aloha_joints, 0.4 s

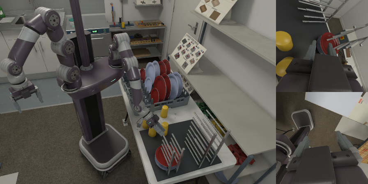R joints 75 -4 6 126 0 52 -75, 127 -447 439, 0 -1 -100, 0 -100 1, 94. L joints -20 40 72 44 44 -37 11, 596 91 155, 81 15 -56, 43 -80 42, 40. Torso joints 804. Base. Camera 955 -538 1083, -52 56 -65, 72 70 3
[-0.349, 0.705, 1.257, 0.768, 0.766, -0.641, 0.190, 0.42, 1.318, -0.072, 0.111, 2.196, -0.002, 0.901, -1.317, 1.00, 0.804, 0.000, 0.000, 0.000]

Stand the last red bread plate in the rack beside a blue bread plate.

[-0.416, 0.773, 1.346, 0.618, 0.660, -0.724, 0.584, 0.38, 1.317, -0.072, 0.111, 2.195, -0.003, 0.901, -1.316, 1.00, 0.804, 0.000, 0.000, 0.000]
